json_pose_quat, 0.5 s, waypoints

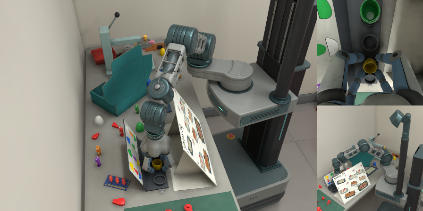R 517 246 34, 1 0 -100, -57 82 0, 49, tips 0 -34 157, 33 0 157, 0 33 157, -34 0 158. Base. Camera 727 990 1026, -22 -71 -67, -94 33 -4
{"arm": {"position": [0.517, 0.246, 0.034], "rotation": [0.002, -0.299, 0.954, -0.001], "gripper": 0.049, "thumb": [0.000, -0.034, 0.157], "index": [0.033, 0.000, 0.157], "middle": [0.000, 0.033, 0.157], "ring": [-0.034, 0.000, 0.158]}, "base": [0.000, 0.000, 0.000]}

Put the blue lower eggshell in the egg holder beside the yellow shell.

{"arm": {"position": [0.517, 0.246, 0.055], "gripper": 0.050, "thumb": [0.000, -0.035, 0.157], "index": [0.034, 0.000, 0.157], "middle": [0.000, 0.035, 0.157], "ring": [-0.035, 0.000, 0.158]}}
